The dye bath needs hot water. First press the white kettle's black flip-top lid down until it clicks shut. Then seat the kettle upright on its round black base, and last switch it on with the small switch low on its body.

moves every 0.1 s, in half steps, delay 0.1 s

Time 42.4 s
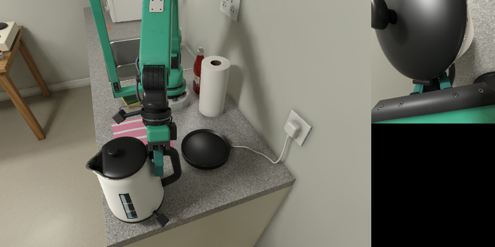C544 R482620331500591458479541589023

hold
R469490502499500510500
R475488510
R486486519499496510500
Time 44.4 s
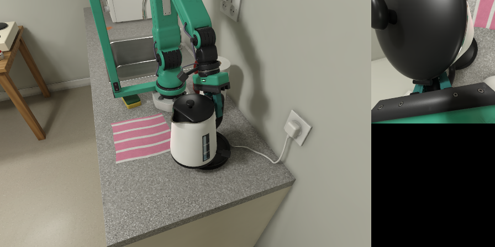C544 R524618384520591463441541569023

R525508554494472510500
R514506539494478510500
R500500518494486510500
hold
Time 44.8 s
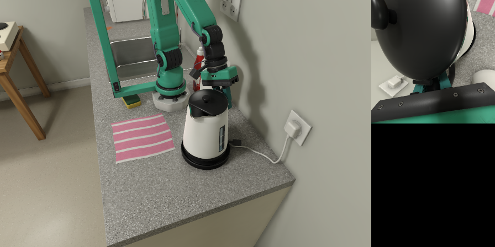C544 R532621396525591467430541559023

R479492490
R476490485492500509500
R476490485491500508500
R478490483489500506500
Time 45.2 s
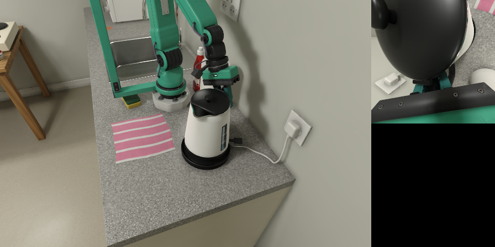C544 R533622397525591468429540558023

hold
hold
hold
R475502486
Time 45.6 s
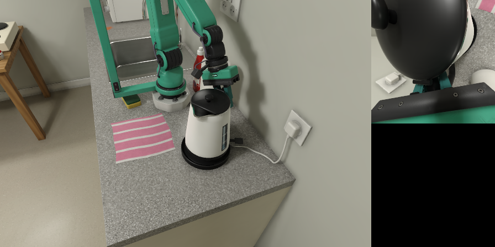C544 R533622397526591467429541556023

R477512490492500509500
R477520490
R475518489
R479512487
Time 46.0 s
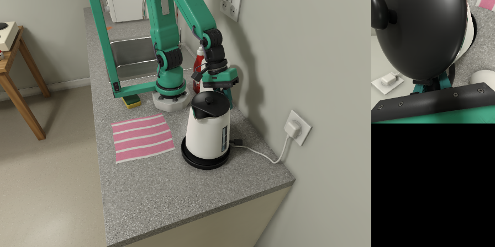C544 R533625398526591467428541556023

R485506493493500508500
R491500495
R493500502496500507500
R496502507
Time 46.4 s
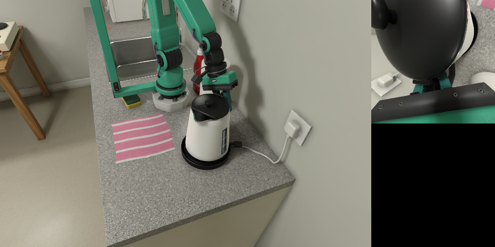C544 R533627398527590466427542555023

R498506511499500507500
R501508514
R505518515507502501526
R505518515
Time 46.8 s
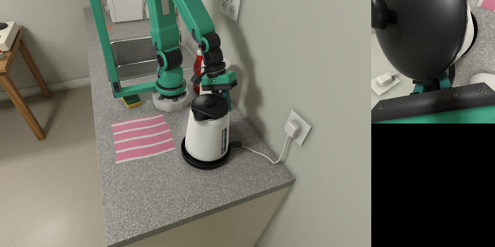C544 R533628399527590466426542553024

hold
hold
hold
hold
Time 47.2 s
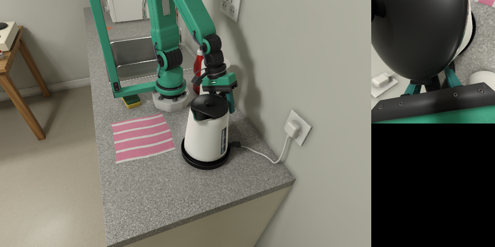C544 R533629400526591468427540555049

hold
hold
R495480506
R488460514
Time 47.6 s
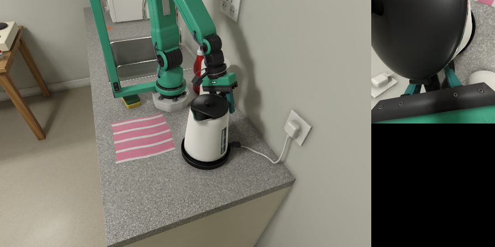C544 R533630400526591469427540556049

R480434523
R482420527500498500540
R500408521497488503540
R526404509498476506540
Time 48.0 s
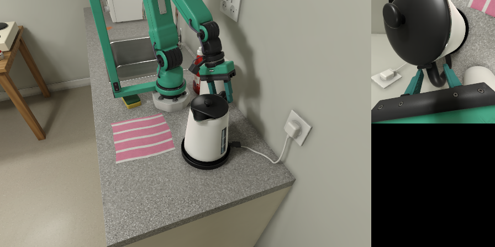C544 R531619404526591469427540555049

R559408493495462509536
R582422481492452512500
R593462469491446513500
R591506462488444516500
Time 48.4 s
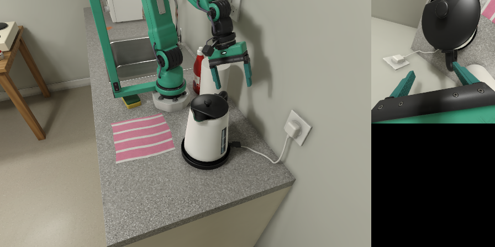C544 R540604403528592471415538537094

R572556459490450515500
R554588459490456515500
R538608462491462513500
R531616464490464512500
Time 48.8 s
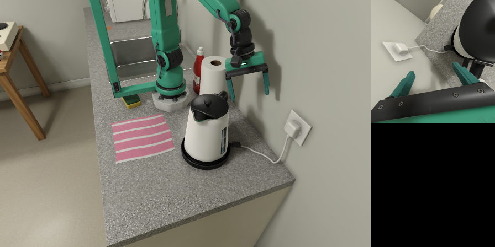C544 R552613396527593474405530509094

R527616465491464511500
R526616464491466511500
R523612467491470511500
R519604472493474508500
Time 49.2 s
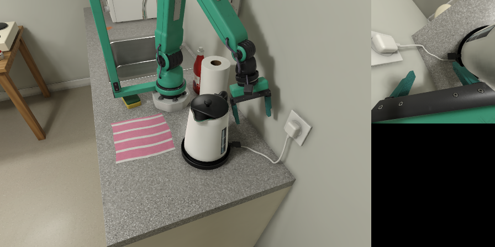C544 R556632390526593475404524488094

R513586482495482506500
R505568491
R500542497
R500522500500500500500
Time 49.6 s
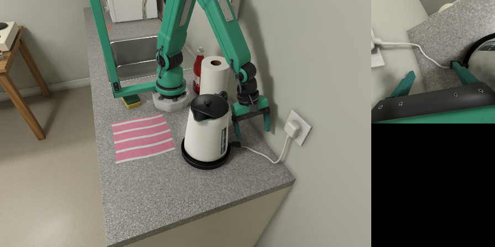C544 R559646387525593475405520478094

R500506500
hold
hold
R498508499
R498518499
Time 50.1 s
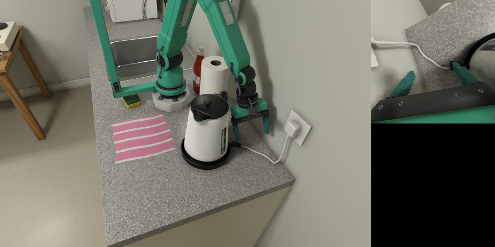C544 R558648387525593475405520478094

R498524499
R500524500
R500522500
R500520500
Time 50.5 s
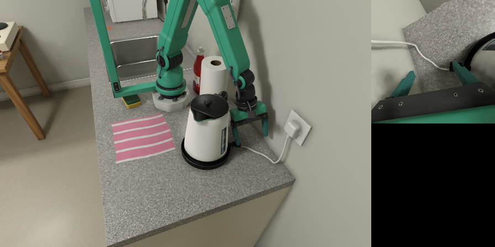C544 R558651387525593475405520478094

R500514500
hold
hold
R500484500
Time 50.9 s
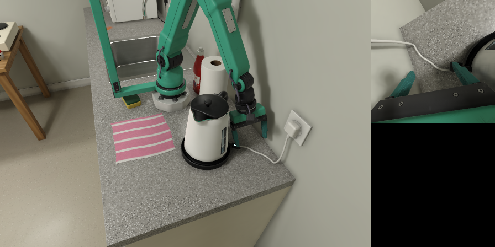C544 R558653387525593475405520478094

R500462500
R501428498498500499500
R503404500497500497500
R503386500495500496500
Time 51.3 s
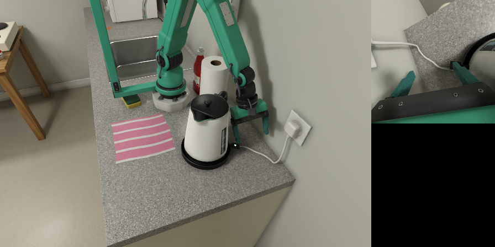C544 R558646387526593475405520478094

R503378500494500495500
R501376498494500495500
R501374498494500495500
R501374498495500496500
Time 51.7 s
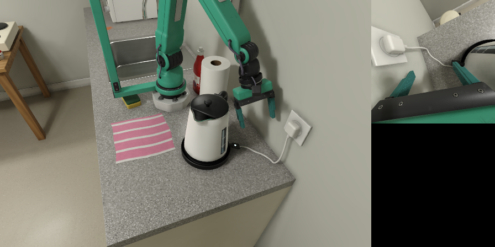C544 R559626387529592472405522477094

R501374498495500496500
R501378498494500495500
R501384498494500495500
R500402500
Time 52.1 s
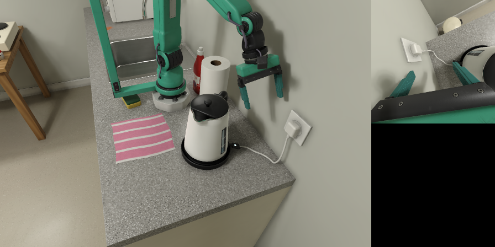C544 R559606386531590469406525476094

R500424500497502497500
R500454500
hold
hold
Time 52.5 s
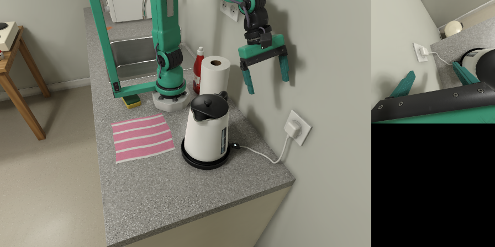C544 R559594386533589468406526476094

R500500500500500500500
hold
hold
hold
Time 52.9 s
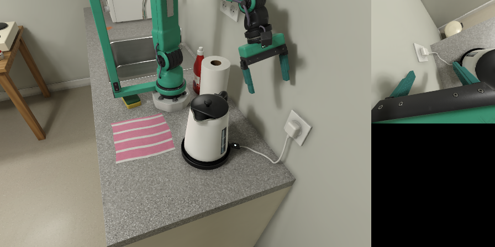C544 R559593386533589468406526476094

hold
hold
hold
hold
